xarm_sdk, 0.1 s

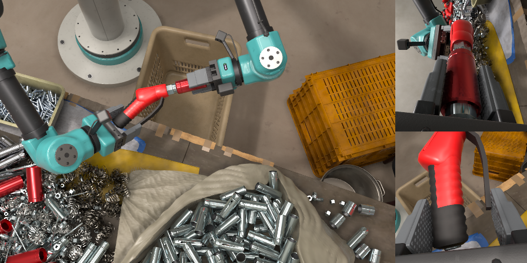R 791 -99 884, -22 89 -41, 96 27 8, 62. L 783 91 920, -24 -95 -20, 4 19 -98, 33. Camera 1160 -100 1828, -27 15 -95, 43 90 2
right.set_servo_cartesian([791.2, -99.1, 884.4, 168.6, -65.5, 116.4])
right.set_gripper_position(565)
left.set_servo_cartesian([782.7, 91.3, 919.8, -101.4, -0.7, 166.0])
left.set_gripper_position(300)

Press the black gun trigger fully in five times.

right.set_servo_cartesian([791.0, -98.9, 884.7, 168.6, -65.5, 116.5])
right.set_gripper_position(356)
left.set_servo_cartesian([782.6, 91.1, 920.4, -101.0, -0.6, 166.1])
left.set_gripper_position(214)
